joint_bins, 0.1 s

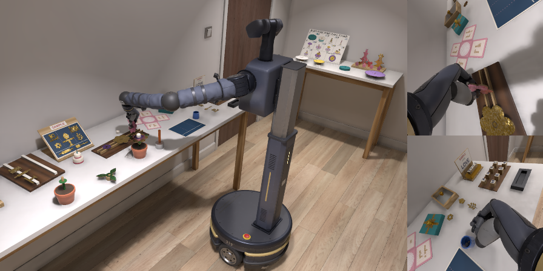R joints 20 17 -53 126 -19 -106 140, 477 -68 111, 65 42 -63, 32 -91 -28, 0, tips 21 44 81, 18 48 125, 7 44 75, -10 40 66, -22 39 59. L joints 72 53 -82 53 112 -63 -83, 618 438 64, 10 20 -97, -34 93 16, 0, tips 12 -37 123, 18 -48 124, 6 -45 62, -10 -43 56, -22 -42 51. Torso joints 701. Base. Camera -756 1600 1005, 52 -70 -49, -79 -61 4

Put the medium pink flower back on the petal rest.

128 128 128 128 128 128 128 0 128 128 128 128 128 128 128 128 128 128 128 128 128 128 128 125 131 130 132 131 135 134 0 128 128 128 128 128 128 128 128 128 128 128 128 128 128 128 128 128 128 128
